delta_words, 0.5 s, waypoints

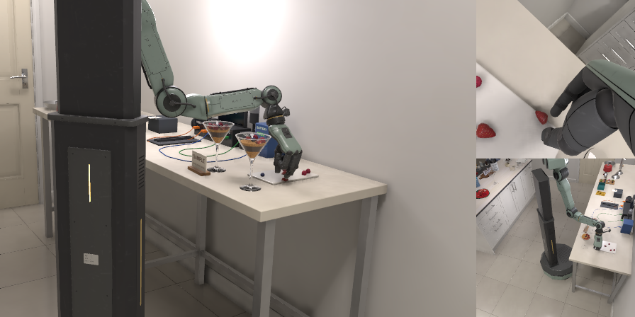R 177 434 1692, -16 97 17, 67 23 -70, 10, tips 19 35 149, 21 77 150, 8 52 89, -13 48 79. Base. Camera 478, 1 23 97, 100 -5 0

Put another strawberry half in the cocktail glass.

R right 10 down 21 ccw 2t500499500i500500500m500500499r500500499 B500500500
